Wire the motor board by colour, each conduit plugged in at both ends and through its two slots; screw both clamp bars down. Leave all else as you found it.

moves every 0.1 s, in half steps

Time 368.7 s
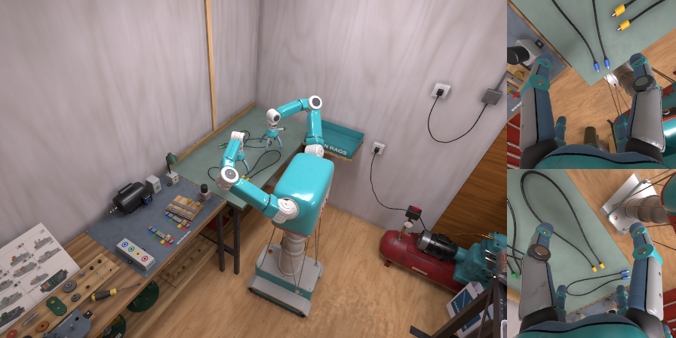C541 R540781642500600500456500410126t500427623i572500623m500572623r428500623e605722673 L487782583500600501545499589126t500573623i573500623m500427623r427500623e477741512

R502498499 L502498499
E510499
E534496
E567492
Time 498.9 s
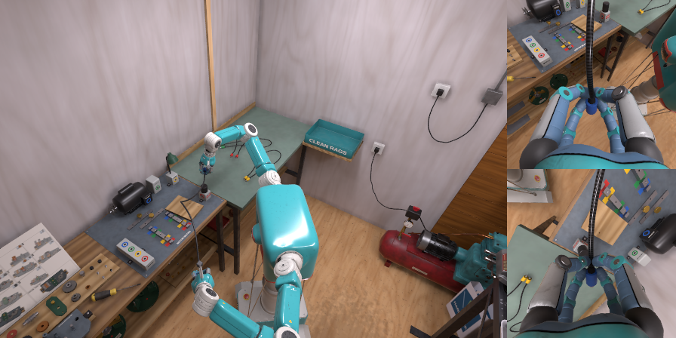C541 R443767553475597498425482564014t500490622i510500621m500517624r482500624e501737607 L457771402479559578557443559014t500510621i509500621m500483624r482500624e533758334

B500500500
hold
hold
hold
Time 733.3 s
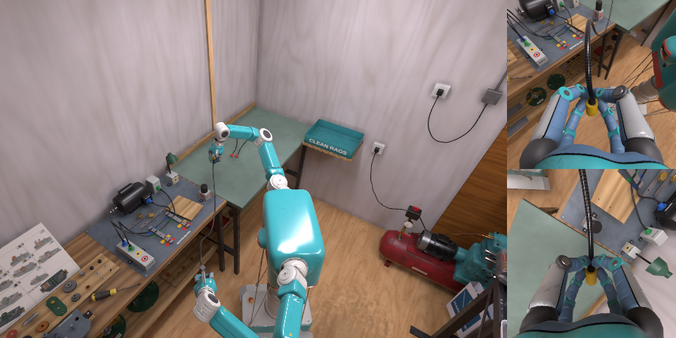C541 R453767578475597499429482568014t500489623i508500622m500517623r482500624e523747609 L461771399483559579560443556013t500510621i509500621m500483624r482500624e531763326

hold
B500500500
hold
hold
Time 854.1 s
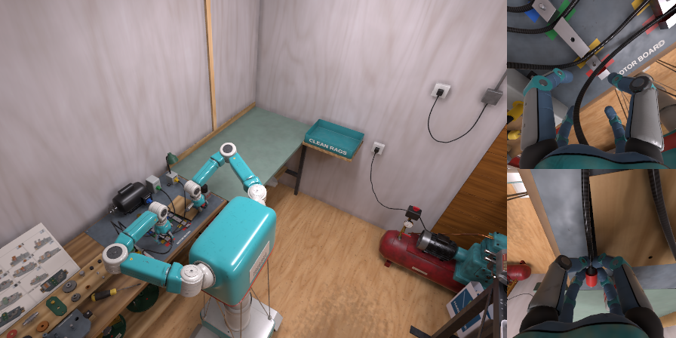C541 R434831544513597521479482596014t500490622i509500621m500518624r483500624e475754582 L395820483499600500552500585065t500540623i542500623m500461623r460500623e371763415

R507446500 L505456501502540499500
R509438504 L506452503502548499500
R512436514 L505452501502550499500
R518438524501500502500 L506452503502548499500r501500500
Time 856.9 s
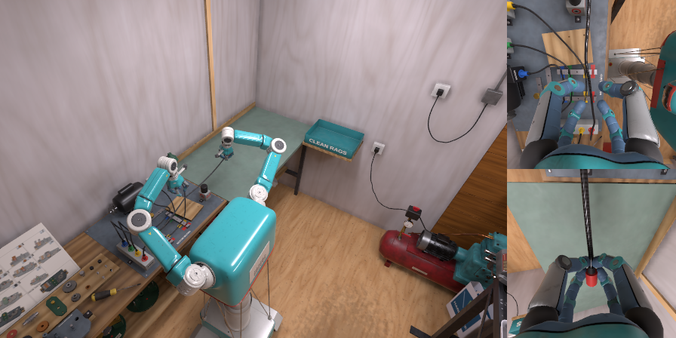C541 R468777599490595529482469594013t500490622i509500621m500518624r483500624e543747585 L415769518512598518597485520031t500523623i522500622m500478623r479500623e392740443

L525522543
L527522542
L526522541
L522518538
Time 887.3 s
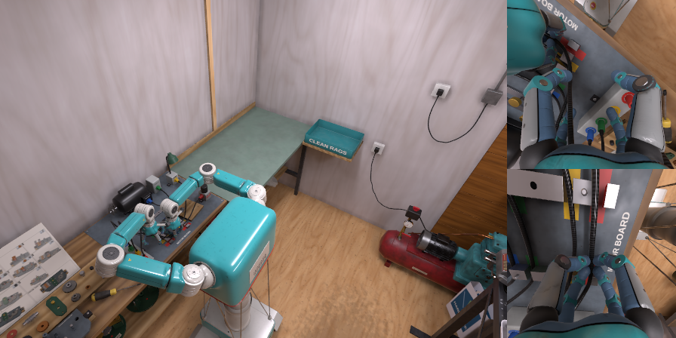C541 R404833498500600500532500405009t500489622i512500622m500511622r489500622e447772556 L384813476503600505574501432078t500545623i545500623m500453623r456500623e373748403

L492490507m500494499e504492507
L493486504
L495478503m500500499
R502498499 L497470502m500503500
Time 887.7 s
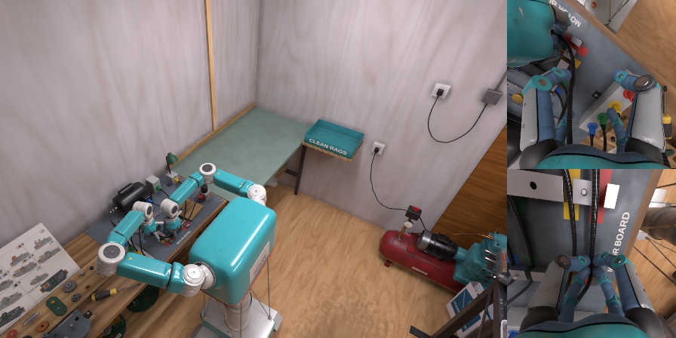C541 R404833498500600500532500405009t500489622i512500622m500511622r489500622e447772556 L383810477503600505574501432083t500546623i546500623m500449622r455500623e374747403

L498464501m500505501
L502460499m500505501
L502456496500498500500m500504501
L501452497
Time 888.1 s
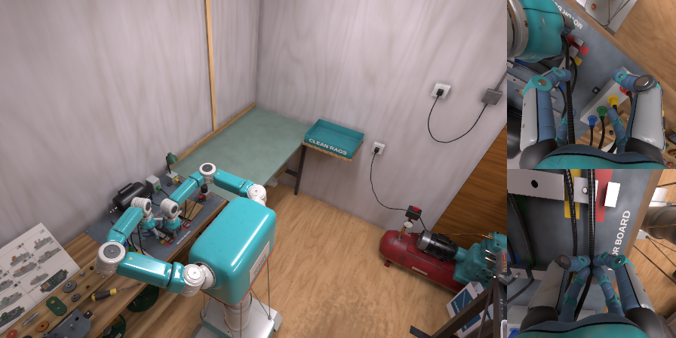C541 R404832498500600500532500405008t500489622i512500622m500511622r489500621e447772556 L383803477503600505574501433078t500546623i546500623m500454623r455500623e375744403

Rr512500494 L501448497m500501500
R506506503502500499500 L499444498m500499500
R508508502 L497448499m500499500
L497452502r496500499
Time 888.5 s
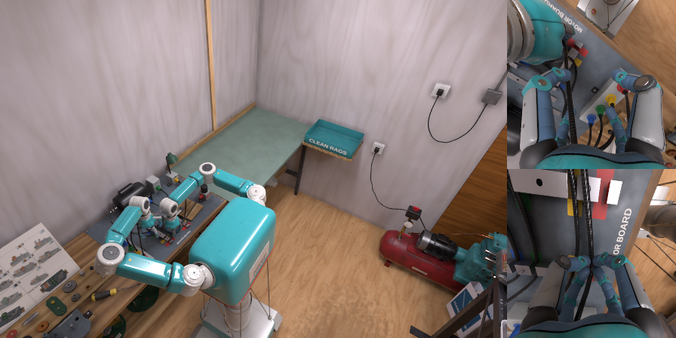C541 R403831498499600499532500405007t500489622i512500622m500510621r489500620e447771556 L383799476506600506574499433078t500546623i546500623m500455623r458500624e375743401

Lr494500499
Lr493500499
hold
Lr492500499
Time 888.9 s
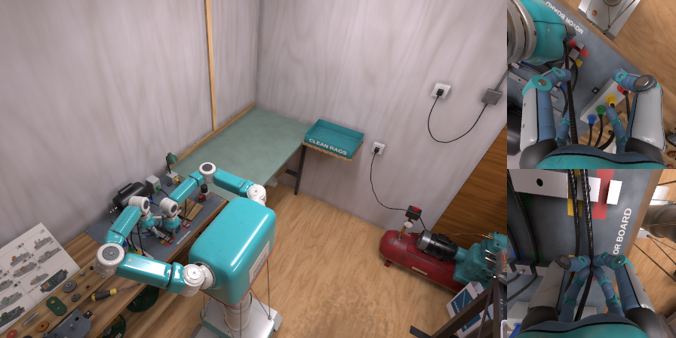C541 R403831498499600499532500405007t500489622i512500622m500510621r489500620e447771556 L384799476507600507574499433078t500546623i546500623m500455623r457500623e375743401

hold
Lr492500499
hold
Lr499500500
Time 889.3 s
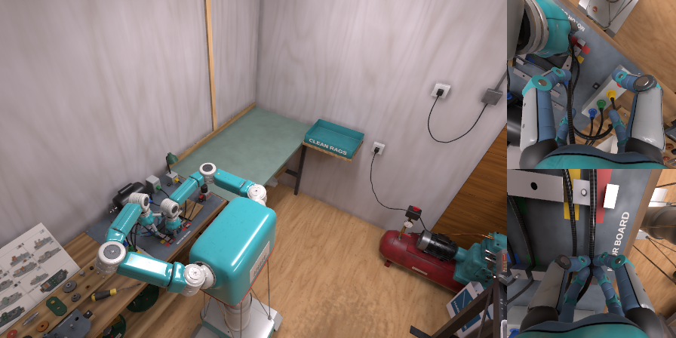C541 R404833498500600500532500405008t500489622i512500622m500510622r489500621e447772556 L383794477504600506574501433078t500546623i546500623m500454623r450500623e376741401

Lr503500500
Lr504500501
Lr504500501
hold
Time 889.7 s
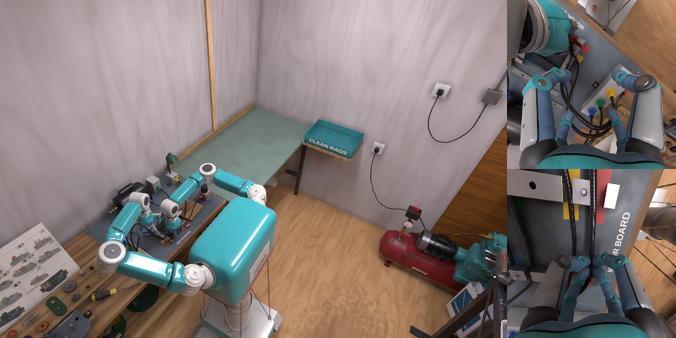C541 R404833498500600500532500405008t500489622i512500622m500510622r489500621e447772556 L383794477503600506574501433078t500546623i546500623m500454623r454500623e376741402

Lr501500500
hold
hold
hold
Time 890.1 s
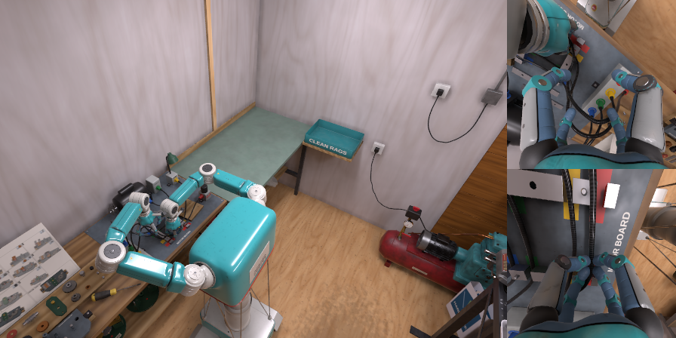C541 R404833498500600500532500405008t500489622i512500622m500510622r489500621e447772556 L383794477503600505574501433078t500546623i546500623m500454623r455500623e376741402

L523492487t500497500i497500500m500502500r502500500
L540488473t500495500i495500500m500505500r505500500e508484477
L544484463502496499500e510480465
L540484457505492497500t500492500i492500500m500508500r508500500
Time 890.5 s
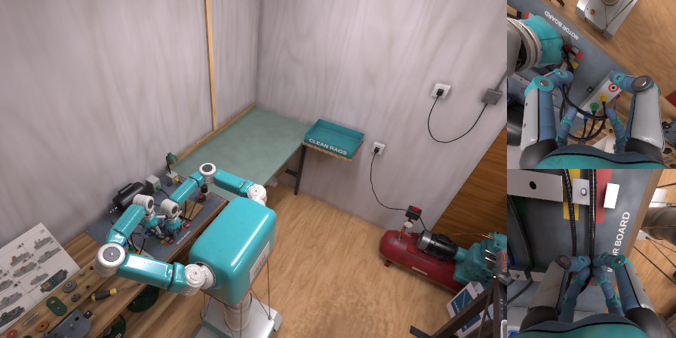C541 R404833498500600500532500405008t500489622i512500622m500510622r489500621e447772556 L389793472503600506575502434071t500542623i542500623m500458623r458500623e378738397

L531484445509482492500t500488500i488500500m500512500r512500500
L522482434514474488500t500488500i488500500m500512500r512500500
L513482421516466484500t500488500i488500500m500513500r512500500
L505484416520460482500t500497499i496500499m500505499r505500499
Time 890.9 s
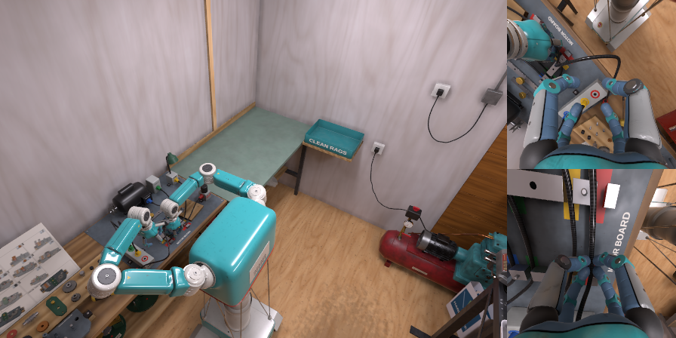C541 R404833498500600500532500405008t500489622i512500622m500510622r489500621e447772556 L394789456510598519588500453043t500528623i529500623m500471624r471500623e380739377

L488492419520458479500t500493498i491500497m500510497r510500497
L470502427519458477500t500499500i499500500m500502500r502500500
L453512437516460475500t500495499i494500499m500507498r506500498
L439518443515462473500t500500501i500500501m500500501r500500501
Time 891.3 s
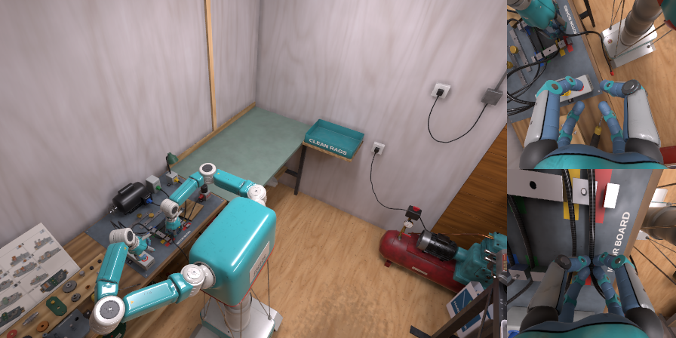C541 R404833498500600500532500405008t500489622i512500622m500511622r489500621e447772556 L386791441519591537597487482034t500524622i525500622m500477622r476500622e390746353

L433520444515462470500t500498500i498500500m500503500r503500500
L435524447515462470500t500495499i493500498m500507498r508500498
L437532462514464469500t500499500i499500500m500501500r501500500
L439540478513466467500t500502501i501500501m500497501r497500501
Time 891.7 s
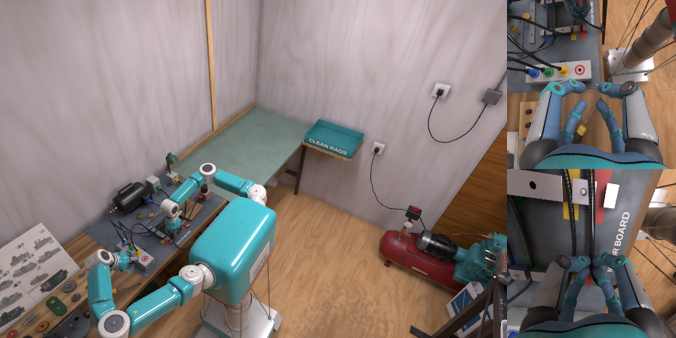C541 R404833498500600501532501405008t500489622i512500622m500511622r489500621e447772556 L372797432526580554593465506028t500521622i521500621m500480621r480500621e397752343

L440550495513470470500i504500502e484512509
L442558508510474473500
L443560514504484484500
L447556512501494495500
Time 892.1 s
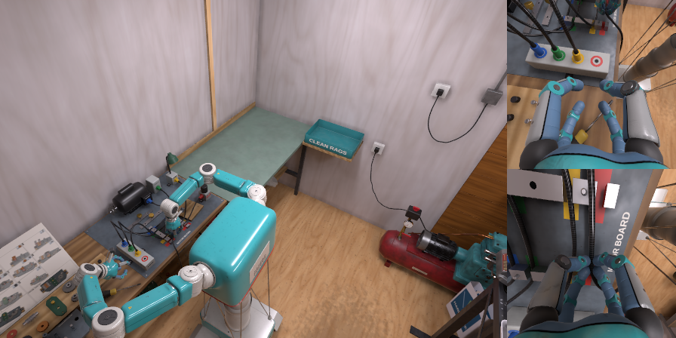C541 R404833498500600500532500405008t500489622i512500622m500511622r489500621e447772556 L358810434530572563584449518036t500525623i524500623m500476623r476500623e391755347

L467532507502498499500
L490510503
hold
hold
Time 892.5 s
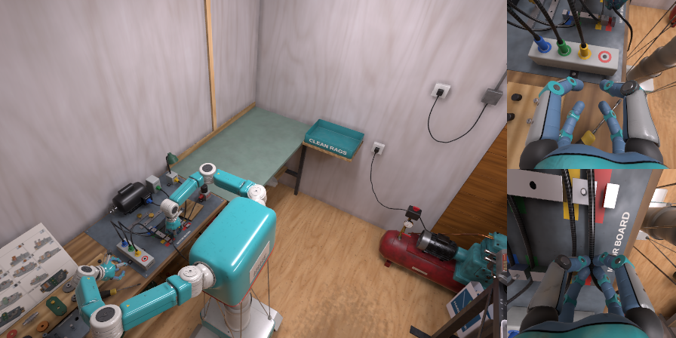C541 R404833498500600500532500405008t500489622i512500622m500511622r489500621e447772556 L355813434530571564584449518036t500525623i525500623m500476623r475500623e388758349

hold
hold
hold
hold
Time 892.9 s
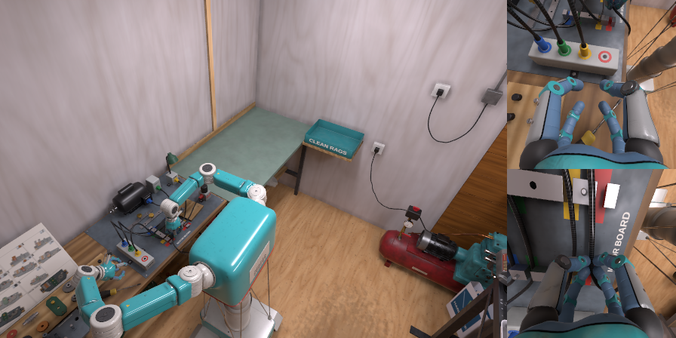C541 R404833498500600500532500405008t500489622i512500622m500511622r489500621e447772556 L355813434530571564584449518036t500525623i525500623m500476623r475500623e388757349

hold
hold
hold
hold
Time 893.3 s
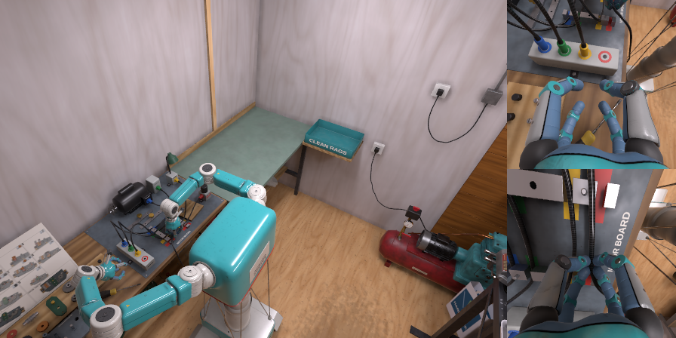C541 R404833498500600500532500405008t500489622i512500622m500511622r489500621e447772556 L355813434530571564584449518036t500525623i525500623m500476623r475500623e388757349

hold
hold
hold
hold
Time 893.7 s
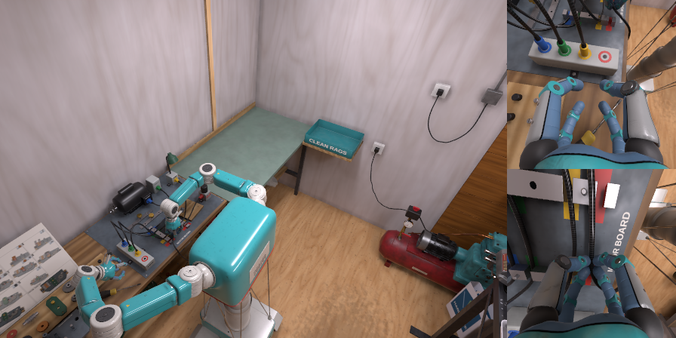C541 R404833498500600500532500405008t500489622i512500622m500511622r489500621e447772556 L355813434530571564584449518036t500525623i525500623m500476623r475500623e388757349

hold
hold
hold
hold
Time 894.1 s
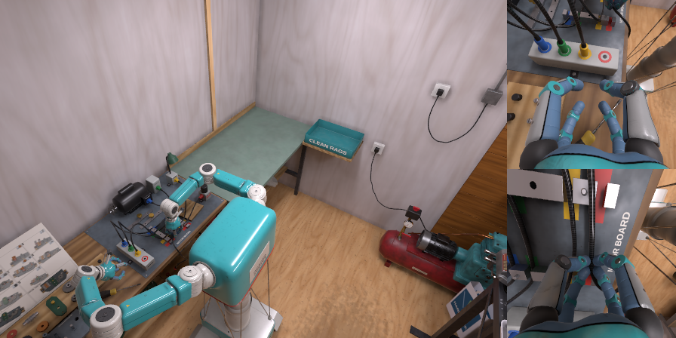C541 R404833498500600500532500405008t500489622i512500622m500511622r489500621e447772556 L355813434530571564584449518036t500525623i525500623m500476623r475500623e388757349

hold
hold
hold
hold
